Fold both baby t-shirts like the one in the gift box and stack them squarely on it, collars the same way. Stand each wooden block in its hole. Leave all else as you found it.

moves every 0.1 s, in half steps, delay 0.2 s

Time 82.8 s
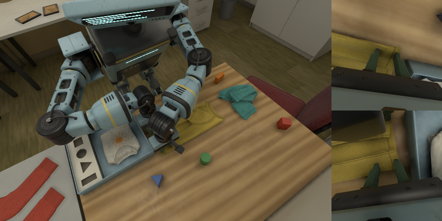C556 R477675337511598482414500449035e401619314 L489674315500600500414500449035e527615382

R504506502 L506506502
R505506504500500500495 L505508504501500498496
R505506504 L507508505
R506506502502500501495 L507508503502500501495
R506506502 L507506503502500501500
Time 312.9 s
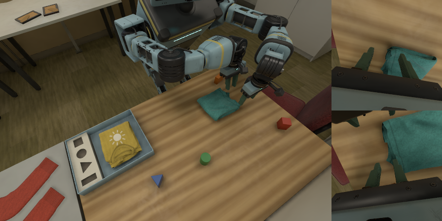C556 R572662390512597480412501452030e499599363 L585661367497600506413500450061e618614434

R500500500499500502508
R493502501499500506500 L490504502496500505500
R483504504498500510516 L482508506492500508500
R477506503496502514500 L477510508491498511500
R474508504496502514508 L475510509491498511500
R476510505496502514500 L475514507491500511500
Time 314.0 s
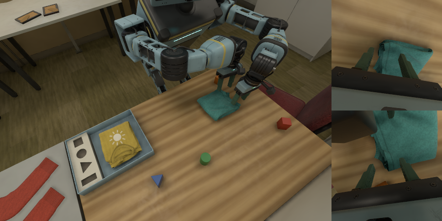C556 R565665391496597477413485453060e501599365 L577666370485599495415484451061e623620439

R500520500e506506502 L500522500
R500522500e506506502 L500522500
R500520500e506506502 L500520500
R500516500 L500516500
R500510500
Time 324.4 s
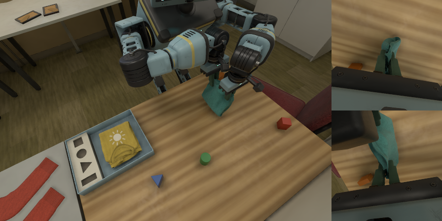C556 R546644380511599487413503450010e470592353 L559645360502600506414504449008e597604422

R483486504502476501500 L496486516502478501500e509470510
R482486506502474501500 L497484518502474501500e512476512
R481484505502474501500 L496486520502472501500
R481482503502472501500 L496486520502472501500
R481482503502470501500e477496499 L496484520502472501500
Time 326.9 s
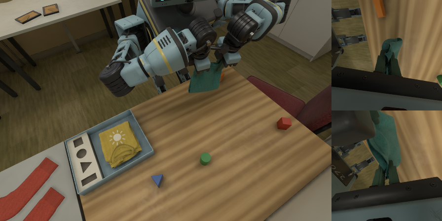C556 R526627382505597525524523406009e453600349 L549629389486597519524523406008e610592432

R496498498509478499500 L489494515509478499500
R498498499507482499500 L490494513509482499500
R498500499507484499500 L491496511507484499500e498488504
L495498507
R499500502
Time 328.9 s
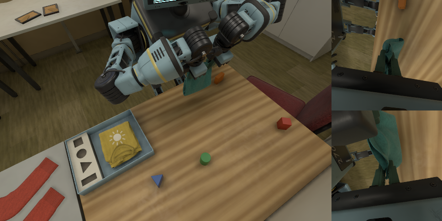C556 R517626377499594534545531417009e448603345 L537626390480595526547532418008e603589429

B500472500
B500470500
B500469500
B500467500
B500465500
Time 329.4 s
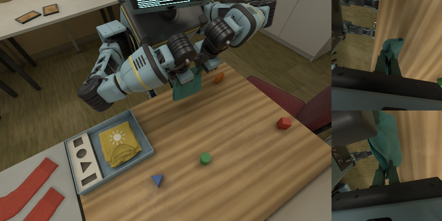C556 R504626369499594534545531417009e436603337 L524626382480595526547532418008e591589422

B500464499
B500463499
B500462500
B500462500
B500461500
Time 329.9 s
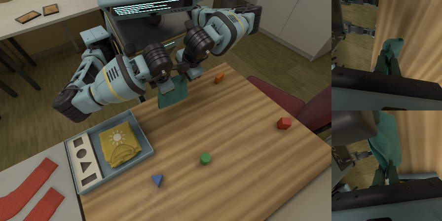C556 R487626359499594534545531416009e419603327 L507626372480595526547532418008e574589412

B500461500
B500460500
B500461500
B500461500
B500462500
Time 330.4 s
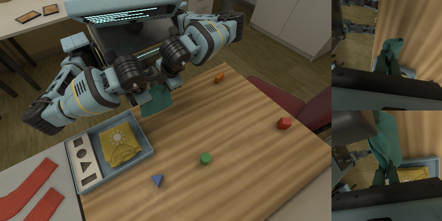C556 R469626348499594534545531416009e401603316 L489626361480595526547532418008e556589401

B500463500
B500464500
B500465500
B500466500
B500468500
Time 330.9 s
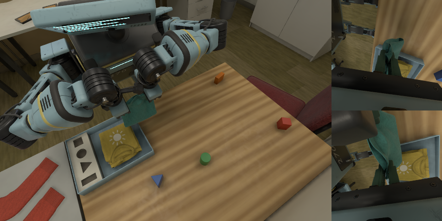C556 R451626338499594534545531416009e383603306 L471626350480595526547532418008e538589390

B500470500
B500472500
B500474499
B500476499
B500478500
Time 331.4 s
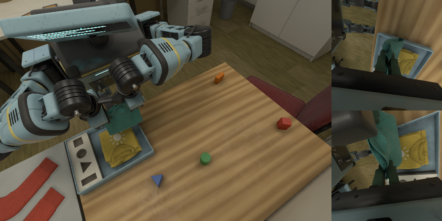C556 R437626329499594534545531416009e368603297 L457626342480595526547532418008e523589381

B500481501
R500500500500498500500 B500484500
B500487500
B500489500
B500492500
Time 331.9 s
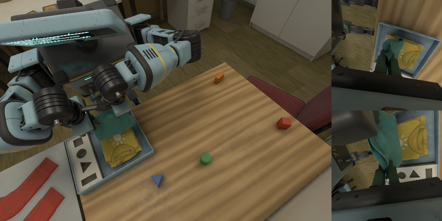C556 R428626323499594534546531417009e358603291 L448626336480595526547532417008e513589375

B500495500
hold
R502498501
hold
hold
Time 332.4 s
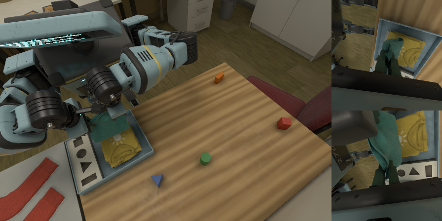C556 R425626322499594534546531417009e355603289 L445626335480595526547532418008e510589373

hold
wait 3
R499504502506500502500 L499504502506500502500
R498510504510500507500 L498508504510500507500
R496514505514498508500 L496512505514500508500
R496514505516498509500 L497514507516498509500
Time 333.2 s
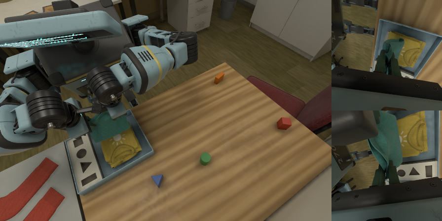C556 R425626322498593536545533417009e355604289 L445627335480594527546533418008e510590373

R495516507519500510500 L494516508519498510500
R496518509521500513500 L497516507521500511500
R496518509521500513500 L495518507521500513500
R494518508521500511500 L496518509521500513500
R495518507521500511500 L496518509521500513500
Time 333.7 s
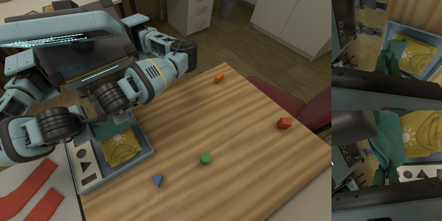C556 R424630324489586550542549424009e357609289 L444630337471586541543550425008e510597371

R495518507521500513500 L494518508521500511500e497528492
R497518507519500512500 L495516507519500510500e496520494
R497516507518498510500 L497514507518500510500e498524495
R495512507514500508500 L498512506516500509500
R496512505512500507500 L496510505512500507500
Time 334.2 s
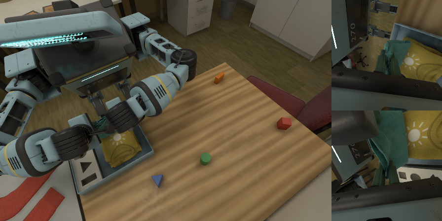C556 R423635326480573565535567435009e359616288 L443635339462573556536568436008e510605369

L497504503507500505500
R499502502504500502500
hold
R500500500
hold
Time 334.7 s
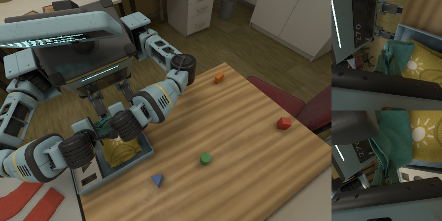C556 R422637327477566571531574441009e360619288 L442637340458566563532575442008e509609368

hold
R498500506 L497500507
R495500513 L495502513
R490500518e489494500 L493502517
R488500519 L490502518
R488502517 L490502519
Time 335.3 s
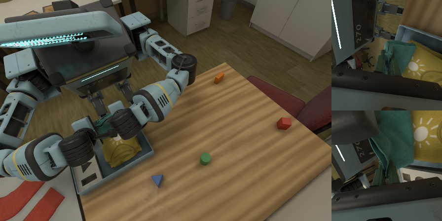C556 R421638329477566571531574441009e359619288 L441638341458566562532575442008e510610368

R491504516 L490504518
R493504512 L493504512
R494504508 L494504508
R498506506 L496506505
R498508504 L498508504
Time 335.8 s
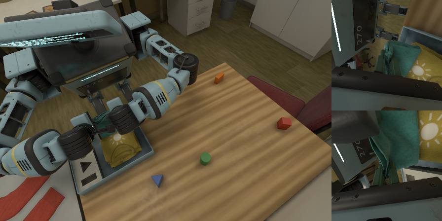C556 R419638333477566571531575441009e356619288 L439639346458566562532575442008e512610369

R499510502 L499510502
R499512502 L499510502
R497512501 L499512502
R498510499 L500512500
R503510493 L504510495
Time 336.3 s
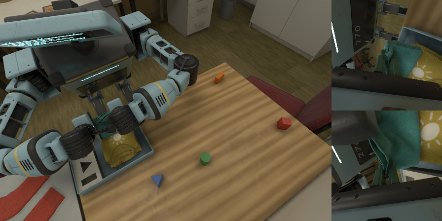C556 R418641334477566571531575441009e356621288 L438641346458566562532575442008e512612370

R507508488498500499500 L507508488501500498500
R513506479 L513506479499500497500e493492495
R516506472496500498500 L516506472496500498500
R517508470496500498500 L517508470496500498500
R517510470496498498500 L519510471
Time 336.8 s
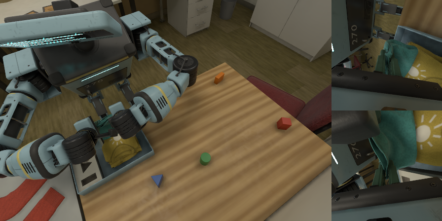C556 R420643330477567571532574440009e356622288 L440643343459567562533574441008e511612369

R517512470496500498500e515494500 L519512471497500497500
R516516472 L516514472
R516518472496500498500 L516518472496500498500
R515520474 L515522474
R515522476498500499500e513494501 L515522476498500499500
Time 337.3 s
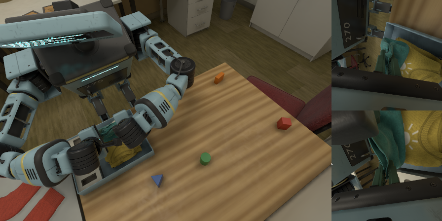C556 R425647322478570569533571438009e360621289 L445647335460569560534572439008e509613367

R513522479498500499500e506482501 L513522479497500497500
R510520481497500497500 L512520483
R509518484496500498500 L510520487498500499500
R508520486496500498500 L508520486498500499500
R507520488 L507520488496500498500
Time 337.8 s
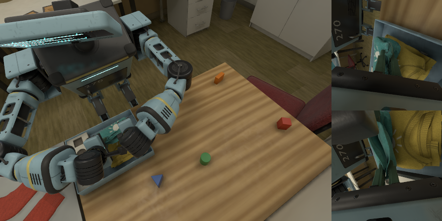C556 R429652316479571567534569436009e363620289 L449652329461571558535570438008e506615365

R505518489498500499500 L507518490e495498496
R504516491498500499500 L507518490499500497500
R505516493 L503516493499500497500
R502514494498500499500 L502512496
L503506499
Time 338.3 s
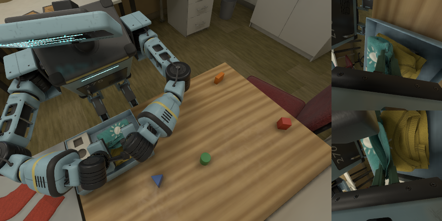C556 R430657313480573565535568435009e365622289 L451657326462573557536568436008e505616364

hold
L500500500
hold
R499498502 L500500500498500499500
R498492506496500498500 L496492505496500498500
R496482509493500495500 L493482510493500497500
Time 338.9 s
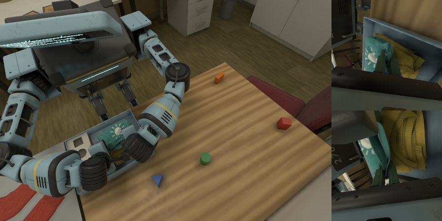C556 R431659313480574565535567435009e365623289 L451659326462573557536568436008e504617364

R493474512492500494500 L493476512491500496500
R492470514490500493500 L492472514489500495500
R491468516490500493500e484472497 L491468516490500493500
R490466518490500493500 L488466517490500493500
R488466517490500493500 L488466517490500493500
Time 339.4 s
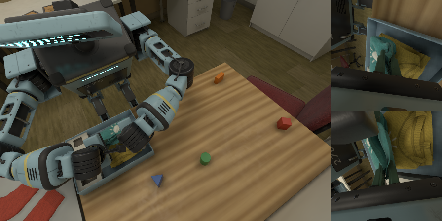C556 R429653316484579559538560430009e362620289 L449653329465579550538561431008e508613366

R488466519490500493500 L490466519490500493500
R490464519492498494500 L490464519492500494500
R490462518492498494500 L490464519492500494500e508466512
R490460519492500494500e496486500 L490462518492500494500e506462511
R487458521492500494500e484470502 L488460519492500494500
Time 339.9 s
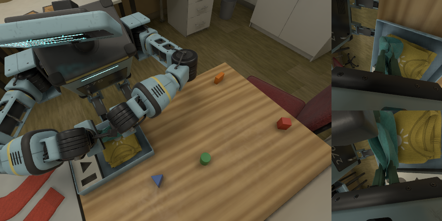C556 R426643321488585551541551425009e357613288 L446643334470585543542552425008e511605369

R487462521491500496500 L487460521491500496500
R487464521492500494500 L486464522491500496500
R489476521493500495500 L489476521493500495500
R487482521494500498500 L487484521495500496500
R486492522496500498500 L486492522496500498500
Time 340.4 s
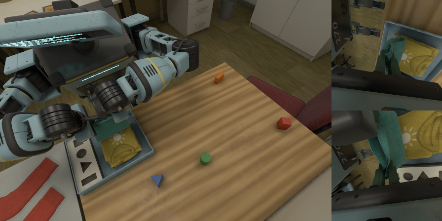C556 R423633327493589544544543421009e353606289 L442633339474590535544543421008e512596372

R485496524497500497500 L487498525496500498500
R485500526497500497500 L486500527
R484500528 L482500527498500499500
R484500528498500499500 L484500528498500499500
R485502524498500499500 L485502524498500499500
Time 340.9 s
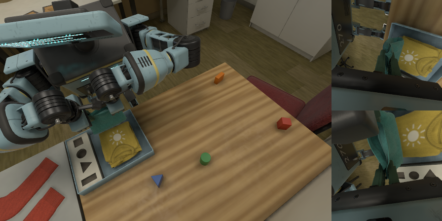C556 R419632333495591541544539419009e350604289 L439632346476592532545540420008e513594374

R490502518 L490502519498500499500
R493502512 L493502512e498488504
R497504507498500499500e495494502 L495506507e499494502
R498508504 L498510504
R499514502 L499514502
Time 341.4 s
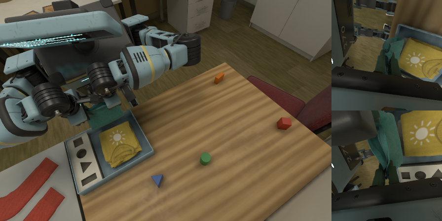C556 R415632339495591541544538419009e349604289 L435633351477592531545539420008e513592375

R497520501 L500520500
R498522499 L500522500
R500522500 L500522500
R502522501 L500520500
R500518500 L500518500
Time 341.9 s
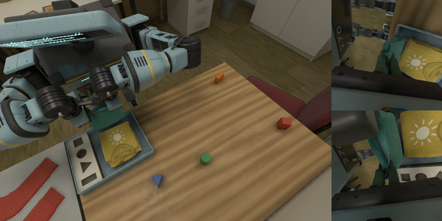C556 R415637339496592540544538419009e348605289 L435637352476592531545539420008e514594374

R500510500 L500512500
R500504500
L502500501498500499500
hold
hold
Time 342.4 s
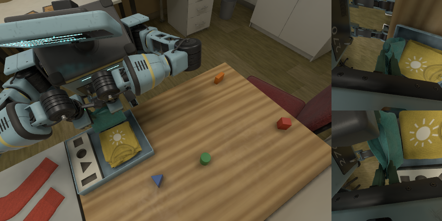C556 R415640339496592540544538419009e348607289 L435641352477592531545539420008e514597374

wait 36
R501506498 L501506498499500497500
R502514494498498499500 L502512494
R504516491496498498500 L505514493499500497500
R505514489496500498500 L507512490
R507508488 L508508486498500499500
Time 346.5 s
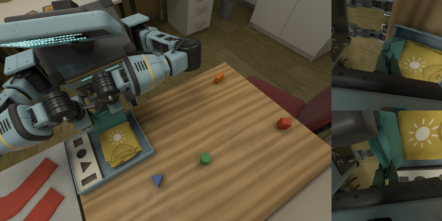C556 R416642338496592539545537419009e348609289 L436643351478593530546537419008e514597374

R509504484 L509504484
R511502479 L512502481e501494503
R514502478 L514502478
R515502476e504496500 L515502476
R515502476 L515502476
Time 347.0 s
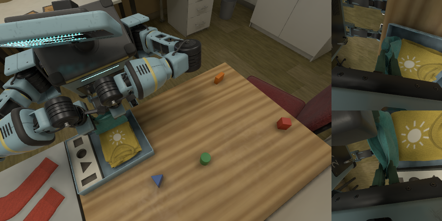C556 R418644334496592539545536418009e348610289 L438644347478593530546537419008e514598373

R515502476 L515502476
R515504476 L515504476
R512504477500500500500 L514504478
R511506479502500501500 L513506479502500501500
R513508479506500502500 L511508479506500502500
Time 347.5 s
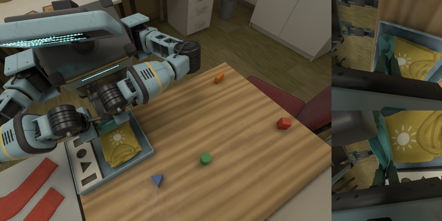C556 R422644327496592539545536418009e350610289 L442644340478593530546537419008e514599373

R513510479508500506500 L511512479509500504500
R511512479510500507500 L513512479510500507500
R510514481510500507500 L512512481510500507500
R510516482510500507500 L510514482510500507500
R510516482510500507500 L510516482510500507500
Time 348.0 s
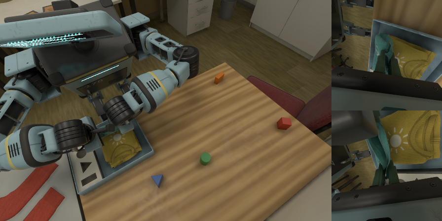C556 R425647322492589546543544421009e354613288 L446647335474589537544545422008e512603371

R510516482508500506500 L509516484510500507500
R509518484508500506500 L511516485509500504500
R508520486510500507500 L510520487511500505500
R508522486512500507500 L508522486510500507500e489514491
R508522486510500507500 L508522486510500507500
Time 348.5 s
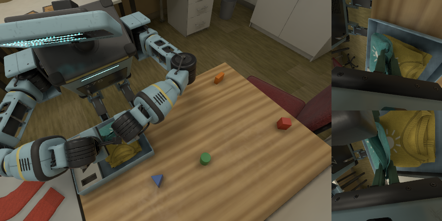C556 R428651317487583554540554426009e358617288 L448651330469584545541555427008e510609368

R507520488511500505500e514508502 L507520488510500507500
R506520492508500506500 L506518492508500506500
R505516493507500505500 L503516493507500503500
R502510496 L502510496
L501502498502500501500
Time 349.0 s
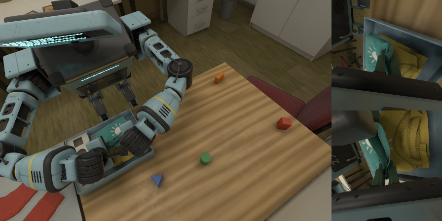C556 R430657314482577561537563432009e363620289 L450657327464577553537563432008e507613366

hold
hold
hold
R501500498502500501500 L502502496
L502502494
R500502500 L503502493
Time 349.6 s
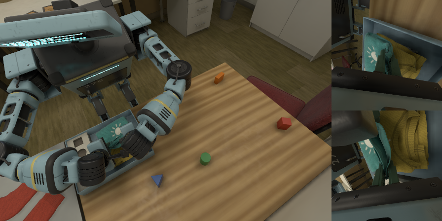C556 R430658314482576562536564432009e364621289 L450658326464576554537565433008e506615365

R500502500 L504502491
R501502498 L507504490
R501502498 L507504490
R501502498 L504502491
L502502494
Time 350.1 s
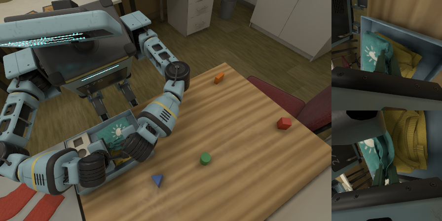C556 R431658313482576563536564433009e364621289 L451658324464576554537565433008e504615364

R500502500
L501500498
hold
hold
hold
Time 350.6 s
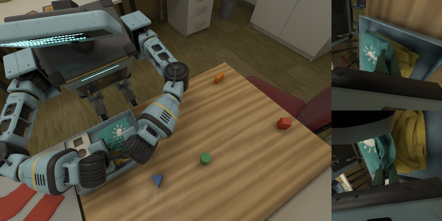C556 R431659313482576563536564433009e364622289 L452659323464576554537565433008e503616364

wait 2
R500498500500500500510 L500498500500500500510
R501498498498498499511 L501498498500498500512
R501496498 L501498498499498497500
R502496496498498499510 L502498496497500497510
R502496494498498499500 L502496496496500498500
R502498494496498498503 L502496494496498498504
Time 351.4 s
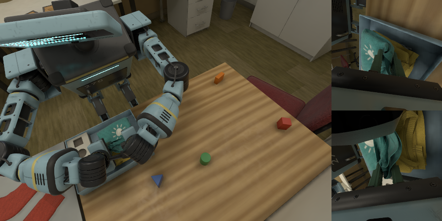C556 R431658313481576562537564432027e364621289 L452658322464577553538564433027e503615364

R504498495496498498500 L505498493495498496500
R504498495494500498500 L505498493495500496500
R505500493493500497500 L505500493493500495500
R505500489492500494497 L504500491490500493497
R508500486488502493496 L507500488486500492496
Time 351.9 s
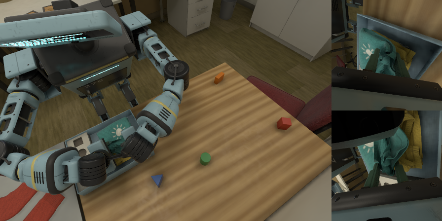C556 R432657311482579558539560430033e365620289 L453658321466580550540560431034e503614364

R509500484482502490490 L509500484485500489500
R510500482481502490500 L512500481483500488500
R513500479481502490508 L512500481481500490500
R513500479481502488500 L512502481479500489500e511476509
R513502479479502487500 L512502481481500488496
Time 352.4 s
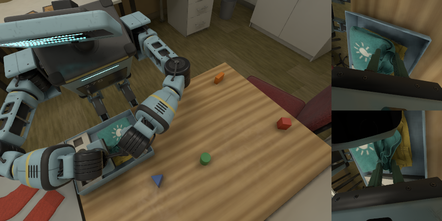C556 R434658307489588547542546422022e363618289 L455658317474589538545546423030e504610364

R512502477479502489497e492486499 L511502479481500488500
R515504474481502490492e494486499 L512504477481500490496
R516506472481502488500 L515506476481500490500
R515508474481502490500 L515506476481498490500
R512506477482502490500 L513504479482498490500
